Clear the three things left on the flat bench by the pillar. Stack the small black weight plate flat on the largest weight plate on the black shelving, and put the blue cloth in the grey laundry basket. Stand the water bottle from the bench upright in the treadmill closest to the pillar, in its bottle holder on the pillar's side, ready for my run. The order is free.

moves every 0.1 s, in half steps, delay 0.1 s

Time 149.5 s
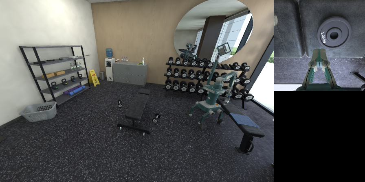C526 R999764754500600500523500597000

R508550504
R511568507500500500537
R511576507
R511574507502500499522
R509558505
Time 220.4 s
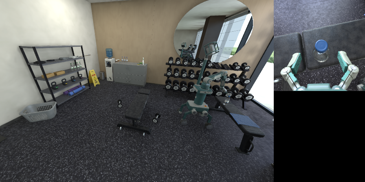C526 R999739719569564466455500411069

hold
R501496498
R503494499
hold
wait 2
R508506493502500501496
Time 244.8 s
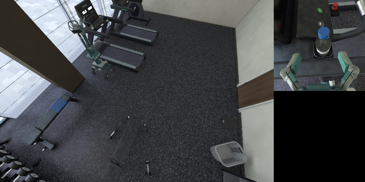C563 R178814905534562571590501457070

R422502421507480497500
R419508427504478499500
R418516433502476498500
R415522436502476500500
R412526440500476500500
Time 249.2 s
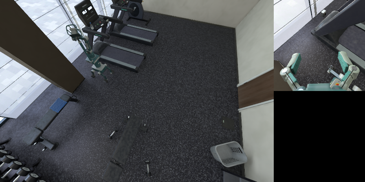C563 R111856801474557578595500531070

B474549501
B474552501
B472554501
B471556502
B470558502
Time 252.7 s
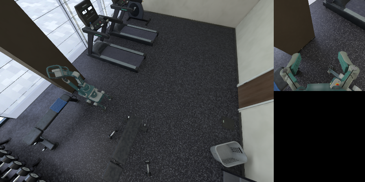C563 R128856548471557577594500535070

B484530501
B486527500
B488524500
B489521501
B491517501
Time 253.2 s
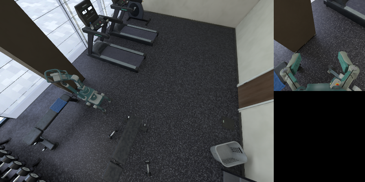C563 R129856531471557577594500535070

B493513500
B495510500
B497506500
hold
hold
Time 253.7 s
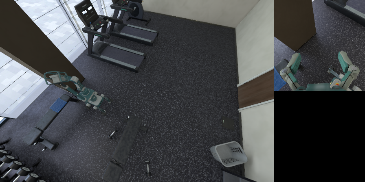C563 R130856525471557577594500535070

hold
hold
hold
hold
B502503500
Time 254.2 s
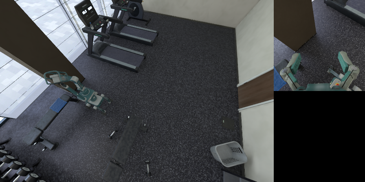C563 R130856525471557577594500535070

B504510501
B508519501
B511528501
B515536502
B518542502
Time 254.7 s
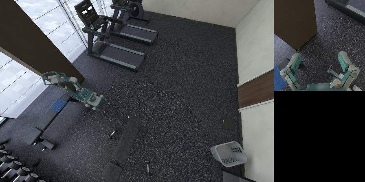C563 R122856517471557576593500536070

B521548502
B523553503
B524557503
B525560503
B526563503
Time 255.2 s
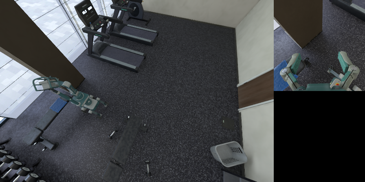C563 R101856496470557576593500537070

B528565503
B528565503
B528565504
B526563504
B525560503
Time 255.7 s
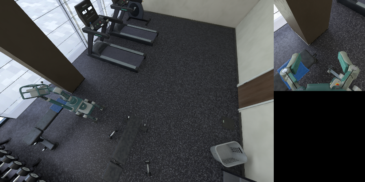C563 R074856467469557576593500538070

B524556503
B523553503
B520547502
B517540502
B514533502
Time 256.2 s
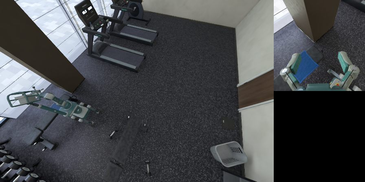C563 R051856442468557576592500539070

B511526501
B507518501
B504510501
hold
hold
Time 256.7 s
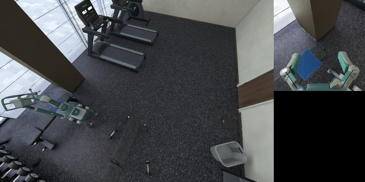C563 R044856435468557576592500539070

hold
hold
hold
R495516496500498500500 B500500500
R487540494
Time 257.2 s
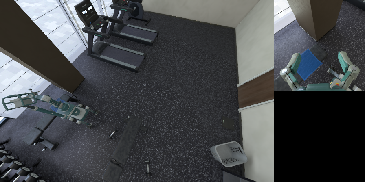C563 R045856435468557575592500539070

R477566493500494500500
R472584490500492500500
R468596487498492499500
R468598487498492499500
R467600486500492500500
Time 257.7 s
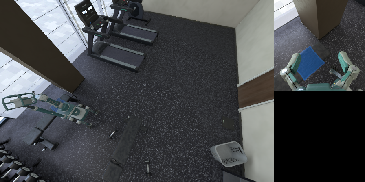C563 R036880432463558573589500545070

R467600486500492500500
R467600486498492499500
R468598489498492501500
R468600487499492502500
R468598487500492500500
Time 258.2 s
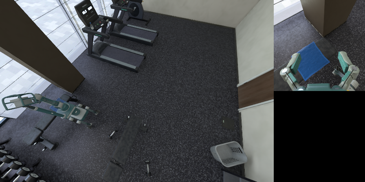C563 R028905429459558570586500551070

R468598487498490499500
R469598485498490499500
R470600483498490499500
R472598483498490501500
R473598484498490501500
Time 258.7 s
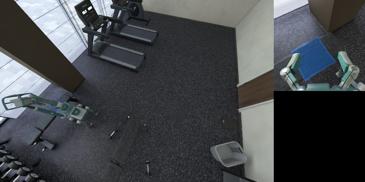C563 R018936424453559566581500558070

R474598482498490499500
R476600481498490499500
R479600479498490499500
R479600479498490499500
R479600479498488499500
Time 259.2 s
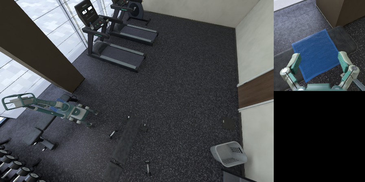C563 R011961419448560561576500565070

R481600478498488499500
R481600478499488498500
R482602476497488497500
R484602477496488499500
R484600477498488499500
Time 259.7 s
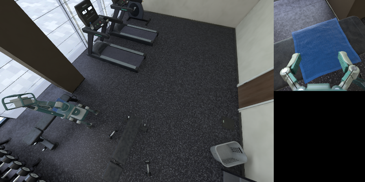C563 R005990413444562554569499572070

R484600477499488498500
R484600477497488497500
R485598481496490499500
R487588488498492499500
R487574494498494499500
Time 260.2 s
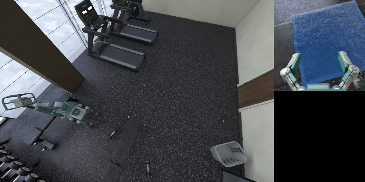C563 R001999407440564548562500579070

R487566500
R488562505
R492552506500498500500
R494538507
R497518503
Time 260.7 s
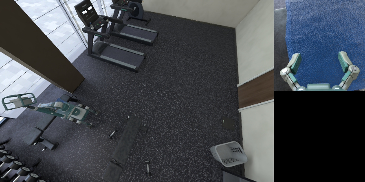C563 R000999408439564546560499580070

hold
hold
R502496501
R502498501
R502502501
R500506500
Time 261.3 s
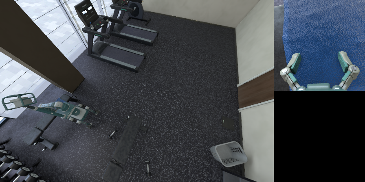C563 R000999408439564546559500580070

R500508500
R502508501
R502508501
R502508501
R502508501
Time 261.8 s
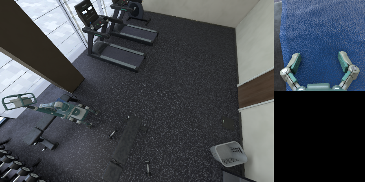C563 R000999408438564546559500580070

R502510501
R502496501
hold
hold
hold
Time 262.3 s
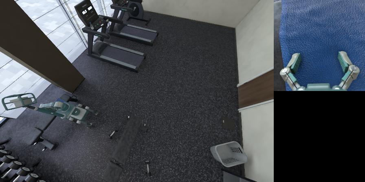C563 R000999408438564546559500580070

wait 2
R501500502
R501502502500500500490
R502500501
R504498499500500500490
R507498498500500500490
R509498496500500500490
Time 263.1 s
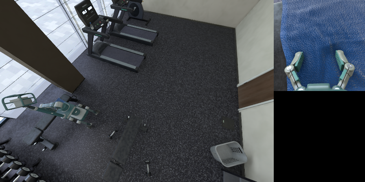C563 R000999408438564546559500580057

R509498496499500498490
R507498498499500498490
R507498498500500500490
R506498500500500500490
R506498500501500498490
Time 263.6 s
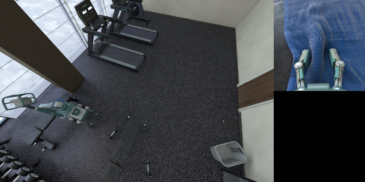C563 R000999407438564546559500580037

R504498499499500498490
R504500499498500499490
R504500501500500500490
R504500501500500500490
hold
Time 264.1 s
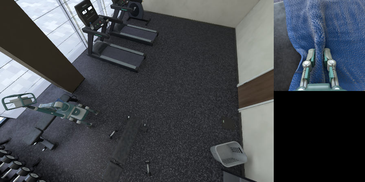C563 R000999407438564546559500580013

hold
R502500501500500500495
R502500501500500500495
hold
hold
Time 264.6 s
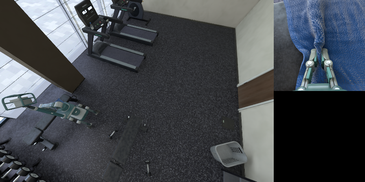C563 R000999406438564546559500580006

hold
R502500501499500498490
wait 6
R503498503
R503484503
R504466501
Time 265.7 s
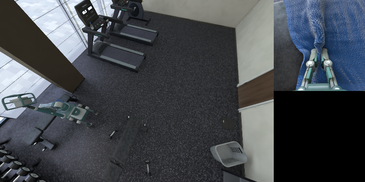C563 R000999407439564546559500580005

R501452502
R505444504
R512426508
R518408511
R518396516
